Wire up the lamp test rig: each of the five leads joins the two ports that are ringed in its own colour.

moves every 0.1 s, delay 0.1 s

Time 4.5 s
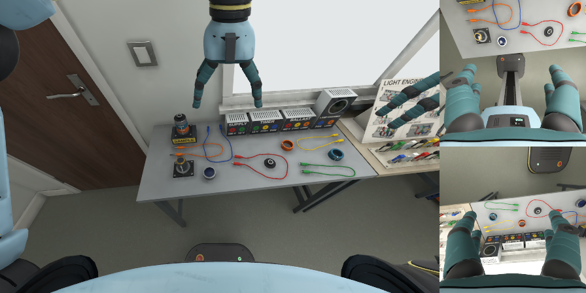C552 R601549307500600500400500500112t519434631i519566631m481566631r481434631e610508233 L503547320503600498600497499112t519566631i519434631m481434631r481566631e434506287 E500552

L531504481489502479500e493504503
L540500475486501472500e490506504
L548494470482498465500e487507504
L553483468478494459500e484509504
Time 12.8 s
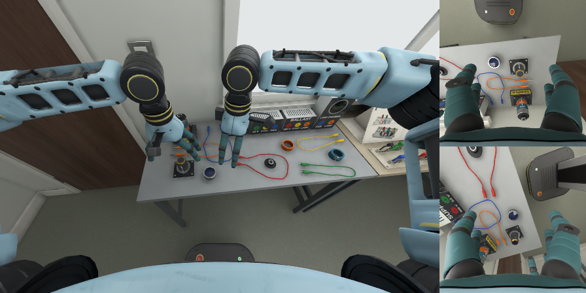C552 R509587320500600500471500404112t519434631i519566631m481566631r481434631e581530296 L466587312500600500400500500112t519566631i519434631m481434631r481566631e395535285 E500552

R500556499t500511500i500489500m500489500r500511500e498521507 L501539499t500489500i500512500m500512500r500488500
R501566499t500511500i500489500m500489500r500511500 L501546499t500489500i500511500m500511500r500489500
R501562499t500511500i500489500m500489500r500511500 L501543499t500489500i500511500m500511500r500489500
R501550498t500511495i500489497m500489497r500511497 L501534498t500489495i500511496m500511496r500489496
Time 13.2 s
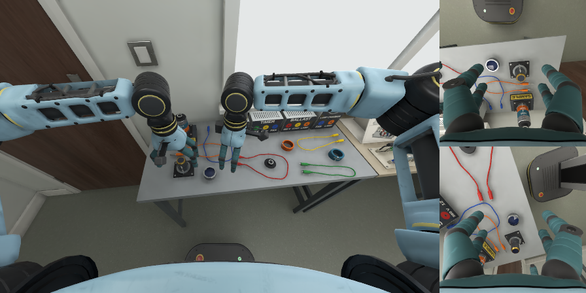C552 R509605320500600500471500404087t519449631i519552632m481552632r481448632e581538299 L466600312500600500400500500087t519551631i519448631m481448631r481552631e395541286 E500552

R500529498t500511489i500489492m500489492r500511492 L500520498t500489488i500511491m500511491r500489491
R500514498t500516482i500487485m500487485r500513485 Lt500484483i500514485m500514485r500486485
R500503499t500514485i500485483m500485483r500515483 L500502499t500486485i500515484m500515484r500485484
Rt500511489i500487486m500487486r500513486 Lt500489489i500512487m500512487r500488487
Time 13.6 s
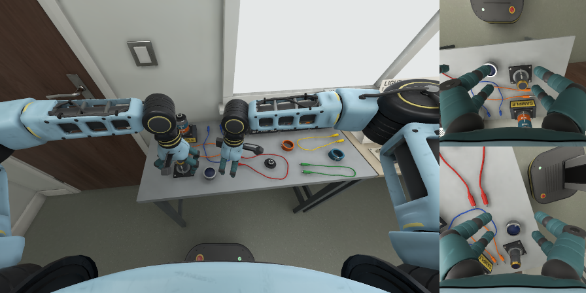C552 R509616320500600500471500404054t519467618i519537622m481537622r481463622e580542299 L466607312500600500400500500053t519533618i519464622m481464622r481536622e395543286 E500552

Rt500509494i500490490m500490490r500510490 Lt500491493i500509490m500509490r500491490
Rt500508496i500491494m500491494r500508494 Lt500492497i500508494m500508494r500492494
Rt500502498i500492497m500492497r500508497 Lt500497499i500508497m500508497r500492497
Rt500503500i500498499m500498499r500503499 Lt500497500i500503499m500503499r500497499
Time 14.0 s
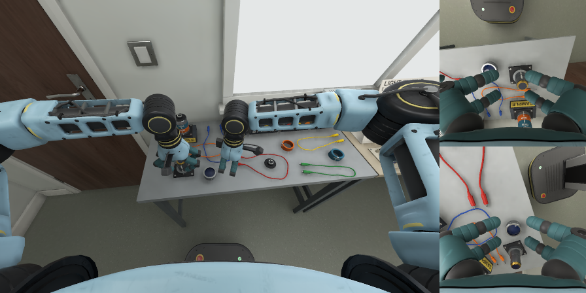C552 R509616320500600500471500404029t519479609i519524610m481524610r481476610e580542299 L466607312500600500400500500030t519522609i519476610m481476610r481524610e395543287 E500552

Rt500501500i500499499m500499499r500501499 Li500501499m500501499r500499499
Rt500504499i500496498m500496498r500503498 Lt500496499i500503498m500503498r500497498
Rt500501500i500499500m500499500r500501500 Lt500499500i500501500m500501500r500499500
Rt500502499i500496498m500496498r500504498 Lt500498499i500504499m500504499r500496499
Rt500499501i500500501m500500501r500501501 Lt500501500i500501501m500501501r500499501
hold
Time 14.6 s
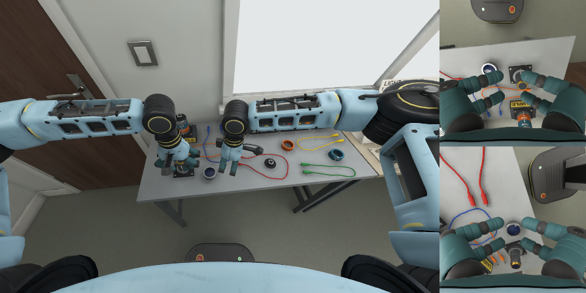C552 R509616320500600500471500404022t519481609i519519609m481519609r481481609e580542299 L466607312500600500400500500022t519519609i519481609m481481609r481519609e395543287 E500552

L501499499
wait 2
L501500499 B502497502
B510489506
B520477512
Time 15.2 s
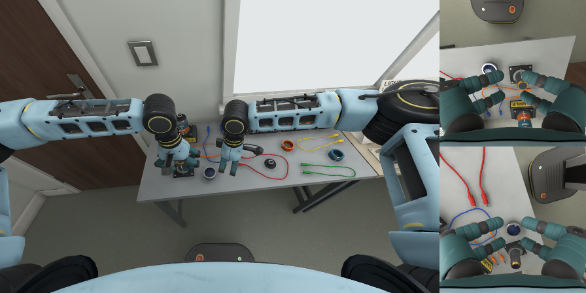C552 R509616320500600500471500404023t519480609i519520609m481520609r481481609e581542301 L467607312500600500400500500023t519519609i519481609m481481609r481519609e396543288 E500552

B530465518
B537458522
B540455523
B539456523
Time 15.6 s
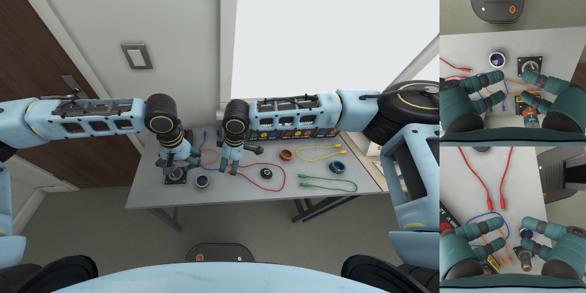C552 R509616320500600500471500404023t519480609i519520609m481520609r481481609e580542299 L467607312500600500400500500023t519519609i519481609m481481609r481519609e395543287 E500552

B534462520
B526471516
B515483509
hold
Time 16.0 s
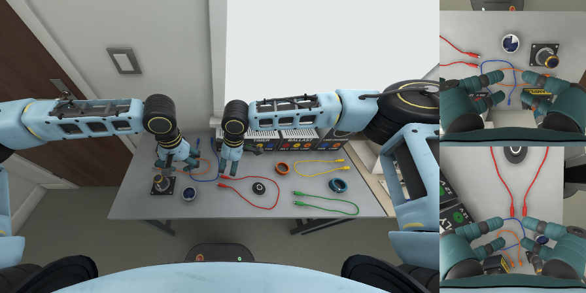C553 R508616319500600500471500404023t519480609i519520609m481520609r481481609e579542298 L466607311500600500400500500023t519519609i519481609m481481609r481519609e393543285 E500552

hold
hold
hold
hold
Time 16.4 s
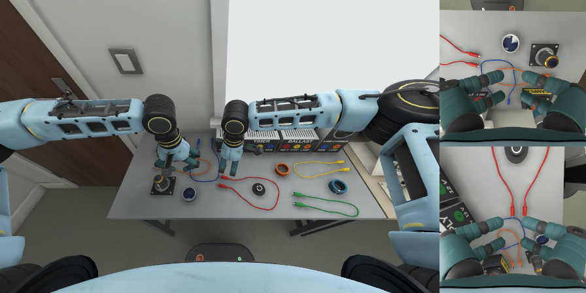C552 R509616320500600500471500404023t519480609i519520609m481520609r481481609e581542300 L467607312500600500400500500023t519519609i519481609m481481609r481519609e396543287 E500552

hold
hold
hold
hold
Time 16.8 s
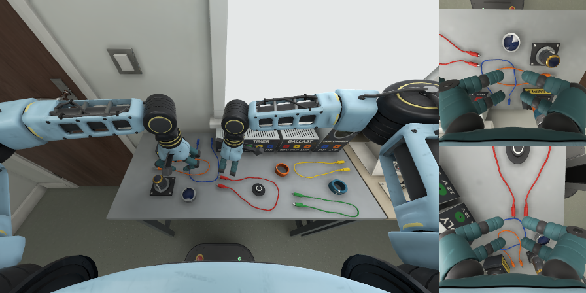C552 R509616320500600500471500404023t519480609i519520609m481520609r481481609e580542299 L466607312500600500400500500023t519519609i519481609m481481609r481519609e395543287 E500552

hold
hold
hold
hold
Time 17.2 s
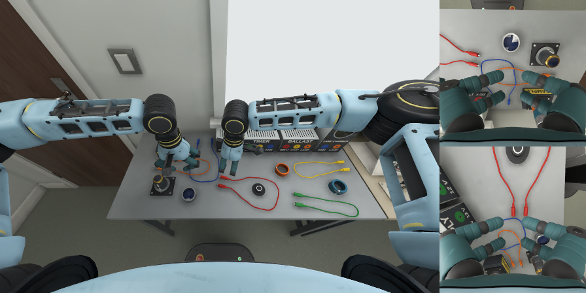C552 R509616320500600500471500404023t519480609i519520609m481520609r481481609e580542299 L466607312500600500400500500023t519519609i519481609m481481609r481519609e395543287 E500552

hold
R501514499
R501530499
R502551498500499500500
R502562498e490529505
